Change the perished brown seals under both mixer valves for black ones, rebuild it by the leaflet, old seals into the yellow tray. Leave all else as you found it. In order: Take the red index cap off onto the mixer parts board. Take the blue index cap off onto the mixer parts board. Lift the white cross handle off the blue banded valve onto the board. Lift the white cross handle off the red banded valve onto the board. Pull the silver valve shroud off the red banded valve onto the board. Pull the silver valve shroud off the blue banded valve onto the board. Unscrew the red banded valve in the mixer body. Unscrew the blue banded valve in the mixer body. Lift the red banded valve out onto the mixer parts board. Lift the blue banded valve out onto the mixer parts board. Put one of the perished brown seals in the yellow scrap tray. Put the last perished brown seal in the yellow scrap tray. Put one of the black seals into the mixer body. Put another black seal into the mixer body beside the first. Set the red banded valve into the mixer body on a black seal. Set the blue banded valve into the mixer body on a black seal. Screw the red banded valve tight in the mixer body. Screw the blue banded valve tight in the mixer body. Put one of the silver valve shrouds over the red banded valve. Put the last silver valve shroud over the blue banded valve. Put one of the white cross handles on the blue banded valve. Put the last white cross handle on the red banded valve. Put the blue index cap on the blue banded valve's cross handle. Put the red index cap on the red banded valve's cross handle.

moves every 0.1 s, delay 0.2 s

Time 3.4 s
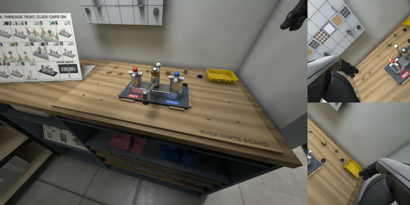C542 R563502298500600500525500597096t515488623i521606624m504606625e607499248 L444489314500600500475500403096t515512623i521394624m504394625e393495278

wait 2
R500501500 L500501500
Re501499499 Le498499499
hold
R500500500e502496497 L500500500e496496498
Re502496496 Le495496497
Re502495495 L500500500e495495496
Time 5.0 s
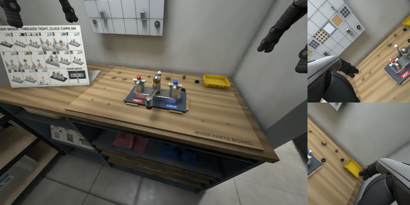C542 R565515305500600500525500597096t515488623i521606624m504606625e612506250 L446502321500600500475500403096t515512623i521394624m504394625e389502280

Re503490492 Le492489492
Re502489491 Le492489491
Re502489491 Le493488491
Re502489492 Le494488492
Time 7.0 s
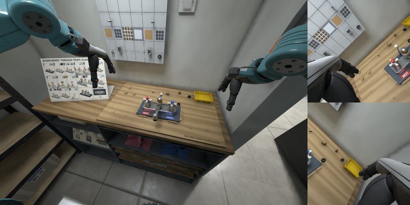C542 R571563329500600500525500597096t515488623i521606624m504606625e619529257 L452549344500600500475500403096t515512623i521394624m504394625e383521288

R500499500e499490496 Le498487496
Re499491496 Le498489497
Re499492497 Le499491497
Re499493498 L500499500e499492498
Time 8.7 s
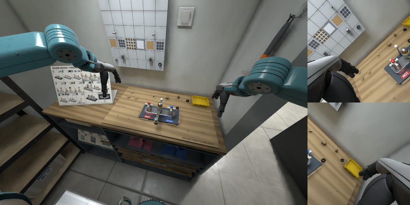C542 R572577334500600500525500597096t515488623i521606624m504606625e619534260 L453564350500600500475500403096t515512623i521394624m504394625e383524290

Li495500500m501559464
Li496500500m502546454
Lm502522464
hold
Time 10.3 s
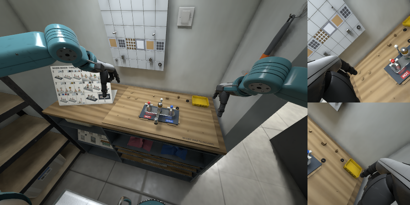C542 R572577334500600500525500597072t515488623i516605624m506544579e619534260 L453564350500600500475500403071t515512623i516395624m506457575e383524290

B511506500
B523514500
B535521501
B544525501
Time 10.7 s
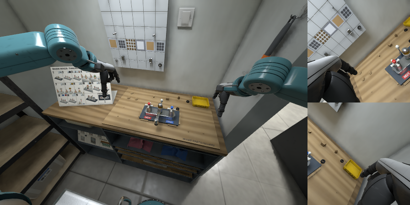C542 R572577335500600500525500597072t515488623i516605624m506543575e619535259 L453563350500600500475501403071t515512623i516395624m506457575e383525290

B549528500
B549529500
B546527501
B540523501
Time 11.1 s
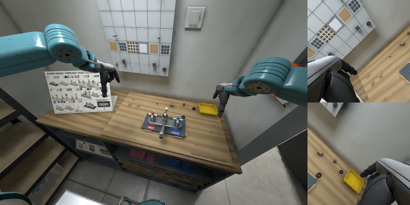C542 R572577334500600500525500597071t515488623i516605624m506543575e620534257 L453564350500600500475500403071t515512623i516395624m506457575e384524287

B531518500
B519511500
hold
hold
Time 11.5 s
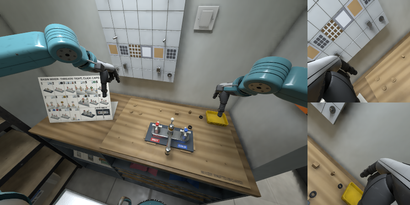C542 R572577334500600500525500597071t515488623i516605624m506543575e620534258 L453564349500600500475500403071t515512623i516395624m506457575e384524288

hold
hold
hold
hold
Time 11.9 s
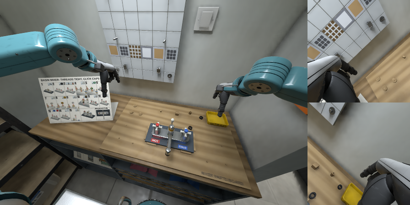C542 R572577334500600500525500597071t515488623i516605624m506543575e619534260 L453563350500600500475500403071t515512623i516395624m506457575e383524291

hold
R493506497500495500500t500503501i500496501 L510507497500504500500t500497501i500503501
R486513495500489500500t500506502i500489503m500500499 L521516494500509500500i500508502
R483518493500486500500t500526504i500470504m500500497 L531524490500513500500t500496501
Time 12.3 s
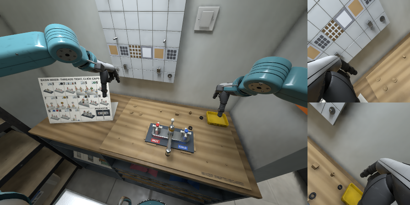C542 R572577334500600500524500597071t515488623i516605624m506543575e619534260 L454564350500600500475500403071t515512623i516395624m506457575e383524290

R481519492500484500500t500503501i500494501m500501500 L537528488500516500500t500493501i500507501
R479519492500484500500t500503499i500501498m500500501 L540531487500517500500t500489501i500505500
R479519493500484500500t500500498i500507498 L540531487500517500500t500489500i500506500e517504519
R480519493500484501500t500506497i500495492 L539531487500517499500t500490495i500510492e520503520
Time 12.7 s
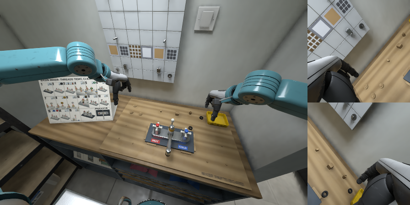C542 R564585331500600500503500600049t515501626i515587627m506544573e620538259 L467574345500600500456500410060t516506625i516404626m506457575e387526295

R480520492500484501500t500508494i500495495 L540530487500517499500t500490490i500511489
R480519492500484500500t500509488i500492488 L540530487500517500500t500489484i500511484
R480519492500484500500t501511484i500495490e496507503 L539531487500517500500t501486495i500508500m500500498
R480519492500484500500t501510487i501490488e496506503 L539531488500517499500t499500498i499500498m500499500
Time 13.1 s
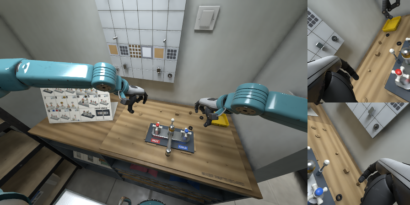C542 R556592328500600500482500598044t515505623i516586621m506543574e619542260 L482586340500600500437500422042t516493621i516415620m506457575e396527304

R480519492500484501500t499507497i500494498m500500499e496507504 L538529488500517499500t500498494i500503495
R482518493500486501500t500515497i502483495m500500497 L532525490500514499500t500496492i501506491m500500501
R485515494500488500500t500501498i500499498m500501500 L524518492500510499500t501492493i502508494
R491508496500493500500t501503497i500498497m500500501 L513509495501505500500t500497500i500501499m500500499
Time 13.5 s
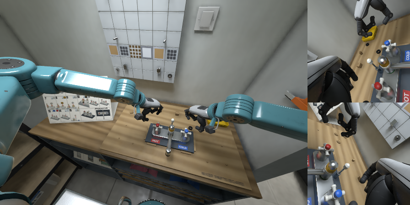C542 R546601324500600500456500590027t516518609i516576611m506543574e618546261 L501600334500600500418499443030t516485611i515422611m506456574e409532312

Rt500500498i501494496m500500501 L504503498501502500500t501487496i502513495m500500497
R500500500t502514495i504480491m500500497 Lt500499499i500502500m500501500
Rt501500500i500500501m500500501 Lt501499499m500500501
Ri499507503m500500501 L499500501t501497499i501504499m500500501
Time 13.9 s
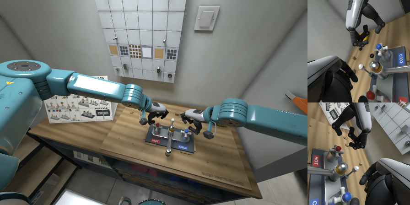C542 R543604323500600500449500586017t516524606i517568606m506544574e617548263 L506604332500600500414500449015t516475606i517432606m506456573e415535315

R500503501 L499503502t500502501i499498501m500500501
R500507503500499500500 L499507503i500498500
R499517503 L499517503
R500524501 L500525501
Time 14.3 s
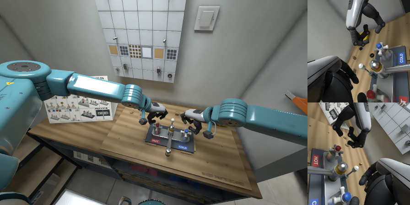C542 R543605324500600500449500586018t517524606i517570608m506543574e617548263 L506605333500600500414500449014t517474606i517433607m506457574e415536315

R500524500 L500525500
R500519500 L500519500
R500511500 L500510500
L500504500
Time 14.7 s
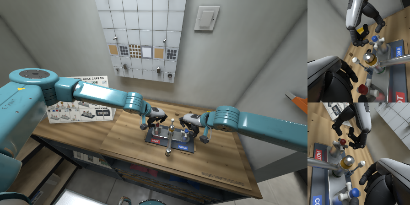C542 R543614324500600500448500586019t517523607i517570608m506543574e615552263 L505614333500600500414500449019t517477607i517429607m506457575e416541315

hold
Rt500503500i500497500 Lt501497500i500502501
Rt500505500i500495500 Lt501495500i500504501
Li500505500
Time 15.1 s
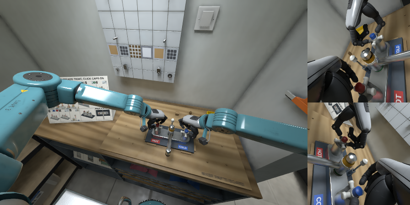C542 R543616324500600500448500586019t517523607i517570608m506543574e615554263 L505616333500600500414500449019t517477607i517429607m506457575e416543315

Ri501495500 Li500505500
Rt500502500i501495500 Lt500498500i501505500
Rt500502500i501495500 Li501505500
Rt500502500i500495500 Lt500498500i501505500
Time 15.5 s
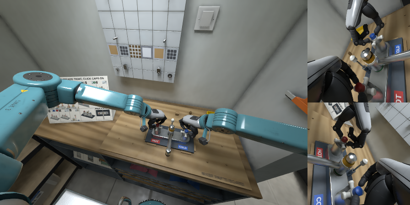C542 R543616324500600500448500586012t517527607i517566608m506543574e615554263 L505616333500600500414500449012t518473607i517434608m506457575e416543315

Rt500503500i500495500 Lt500497500i500505500
Ri500495500 Lt500496500i500500499
Rt500502498i500497498 Lt500496499i500499499
Rt501509495i502491494m500500497 Lt500499498i501504498
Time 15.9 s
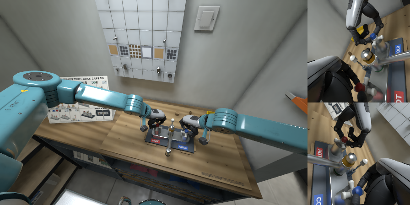C542 R543616324500600500448500586007t517530607i518560608m506543574e615554263 L506616334500600500414500449006t517470607i518439609m506457575e416543315

Rt502516491i503485490 Lt501492495i502512495m500500497
Rt502517492i503484490m500500497 Lt502486492i503518491
Rt502518491i503482489m500500497 Lt502484492i503518490m500500497
Rm500500497 L500499499499500500500t502483491i503518489m500500497
Rm500500497 Lm500500497
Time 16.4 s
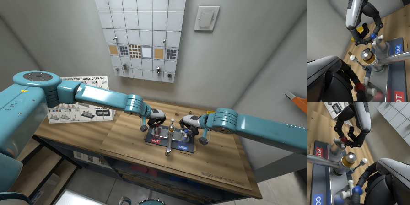C542 R543616324500600500448500586005t518532606i520560608m506544571e615554263 L505616334500600500414500449004t518468606i519440608m506457572e416543315

Rm500500497 L500500499500500500500m500500497
Li503519488m500500497
Rm500500497
L500500499m500500497
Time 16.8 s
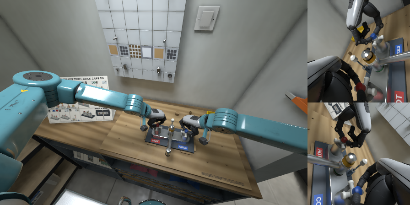C542 R543616324500600500448500586005t518532607i519560608m506544567e615554263 L505616334500600500414500448004t518467606i519440608m506457569e416543315

R499498500m500500497 L500497499
R499495500 L500494499m500500497e499494500
Le500493500
Ri503482487m500501499
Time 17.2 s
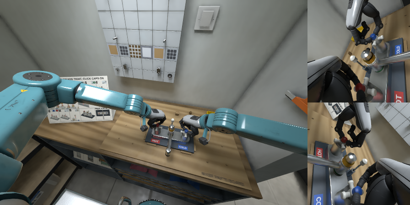C542 R543615324500600500448500586004t518532607i519559609m506544564e615554262 L505616333500600500414500448004t517467606i518440609m506457565e416543315

R500499500 Lm500499499
L500500500
R500498500t502516491i503483489 L500498500t503485492i504517489
R500490500t502513493i503485491 L500491500t502487493i503515491m500499499
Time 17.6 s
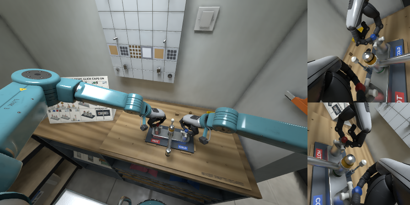C542 R543615324500600500448500586005t518532607i518559609m506544563e615554263 L506615334500600500414500448004t517467606i518440609m506456564e416542315

R502483499500502500500t501511494i502487492 L498485500500499500500t502489494i503513492
R512488496500508500500t501510495i503488493 L487489502500493500500t501491495i502512493
R523499493500514500500t500509495i502489493 L477498504500486500500t502492496i501511494
R527507491500517500500t500508496i502490494 L472506505500483500500t502493496
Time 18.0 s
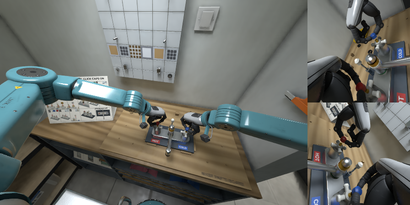C542 R544610324500600500450500587005t519532607i518559609m506545563e616552263 L505611334500600500415500447005t517467606i520440609m506455563e415540315

R528512491500517500500e511504483 L471512505500482500500i502509495
R528521491500517500500t500507496 L471521506500482500500t501493497
R528530491500517500500i502491495 L471530505500483500500t501494497e486517491
R527536491500517500500 L471536505500483500500e489519491
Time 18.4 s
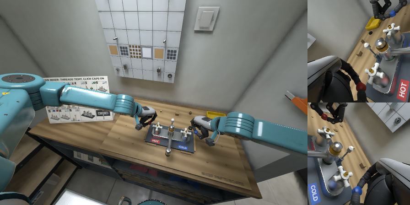C542 R556614320500600500473499596005t519532607i518559609m506545563e621553255 L493614336500600500431500427005t518468606i520440609m506455562e407543311

R525538493500516499500t500506497 L474538505500484500500
R516537495500510499500 L483539503500490500500
R507535498500504500500 L493536501500496501500
R502528499t499506497 L499528500t500494497i501508495
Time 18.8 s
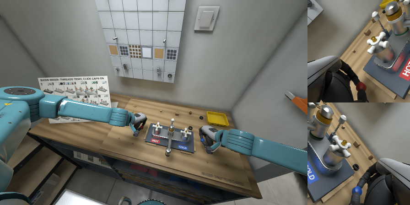C542 R566629317500600500496500600005t519532607i518559609m506545563e623560248 L481629338501600499450500413005t519468606i519440609m506455562e402551307

R500519500 L500519499
R499509500 L500509499
hold
hold
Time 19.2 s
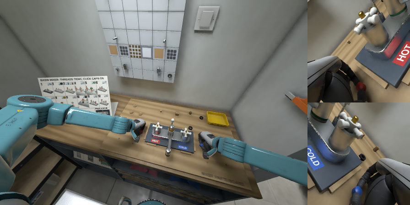C542 R567639316500600500498500600005t518532607i518560609m506545563e621566247 L480640338500600499452499412005t519468606i518441608m506455562e403558306

Rt500504498i501493496 Lt500496498i501506497
Rt500501499i500498499 Lt500499499i500502499
Rt500499500i500501500 Lt500501500i500499500
Rt500498500i500501500 Lt500502500i500499500
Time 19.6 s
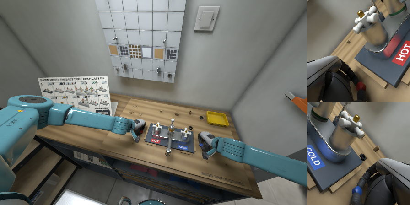C542 R567639316500600500498500600005t518532607i518560609m506545563e621567247 L481640338500600500452500413004t519467606i518441608m506455562e404559306

Rt500497500i500502500 Lt500503500i500498500
R500499500t500497500i500502500 L500499501t500503500i500498500
R500491500t499494500i499507499m500500502 L500490500t499506501i499493500m500501502
R500481500t499493500i499509499m500499506e504488501 L500480500t499507500i499491499m500501506e496487501
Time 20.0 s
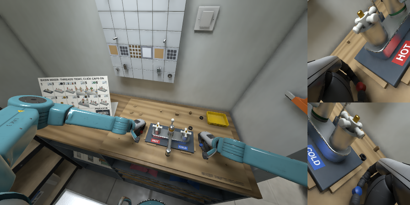C542 R567639316500600500498500600009t518529607i518562609m506545563e621566247 L481640338500600500452499413008t519470606i518438608m506455562e404559306

R501474500t499495500e506484501 L499473500m500501509e495483501
R498470500500499500500t500500499i500502499m500500506 L501470500t499500499i500498499m500501507e495482501
R488467504499492500500t500499500i500502500m500500506 L513467498500507500500t499501500i500498500m500500506e499482504
R477464508499486500500t500498500i500502500m500500505 L524464496500514500500t499502500i500497500e506479508
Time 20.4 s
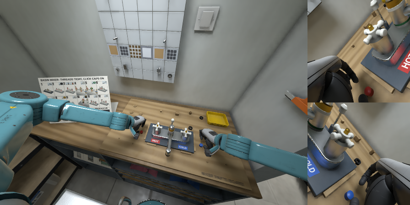C542 R567631316500600500498500600019t517523607i517570608m506544568e623562247 L480631338500600500452500413018t518477606i517430608m506457569e402554307

R471464509500483500500i499503500 L530463495500518500500e512476511
R470465509500481500500 L531465495500519500500t500503500m500500501
R470474510500481500500t499498500i499502500m500500501 L531474495500519500500t500502500i500498500
R470484510500482500500t499498500i500502500 L531484495500519500500t499503500i499498500
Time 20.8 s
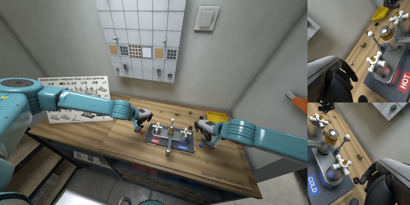C542 R558616319500600500477500597022t517521607i517572608m506544574e622555252 L491616336500600500435500424021t517478606i517427608m506456573e404545310

R472490509500483500500 L529490495499517500500
R477492507500486500500 L524492496500515499500t500501500
R487495504500492501500 L514495498500509499500
R495498501500497501500 L505498499
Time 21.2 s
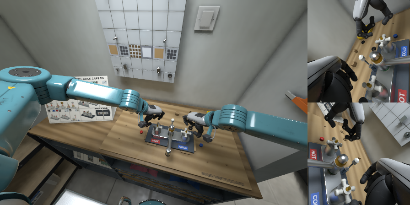C542 R545609323501600500453500588025t516519607i516575608m506544574e618551261 L503609334500600500417500444025t516481606i516425608m506457574e413539314

hold
L500500500
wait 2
R501501500
L499501499
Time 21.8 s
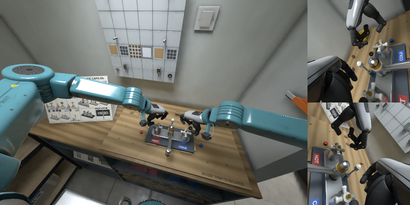C542 R543608324500600500449500586025t516519607i517575608m506544574e616550263 L506608333500600500414500449025t517481606i516425608m506457574e415538315

hold
hold
hold
R500508499500501500500 L501508500500499500500
R500516499500503500500 L501516500500498500500e506506502
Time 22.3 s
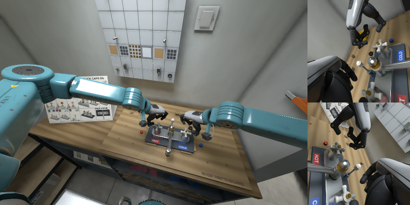C542 R543608324500600500449500586025t516519607i517575608m506544574e616550263 L505608333500600500414500448025t517481606i516425608m506457574e415538315

R500520500500503500500 L501520501500497500500e506508502
R500520500500503500500 L501518501e504512501
R500517500 L500517499500499500500
R500514500 L500513500
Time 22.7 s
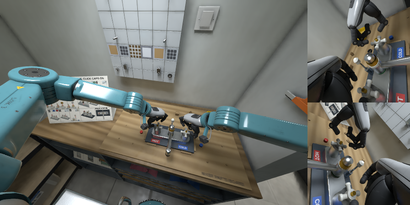C542 R543613324500600500451500587025t516519607i517575608m506544574e615553262 L506614333500600500416500446025t517481606i516425608m506457574e416541315

R500507500 L500507500
hold
hold
Rt500502500i500497500 Lt500497500i500503500
